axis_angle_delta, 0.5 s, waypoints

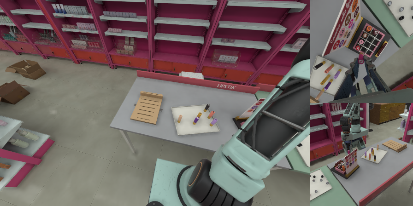R 418 -374 190, -1 0 -100, -49 -87 0, 19. Base. Camera -5 152 672, 62 14 -77, 22 -98 0

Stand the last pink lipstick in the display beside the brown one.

position: 1.5 -8.1 -3.0; rotation: -0.87 -0.49 -0.04 0.5; gripper: 0.0
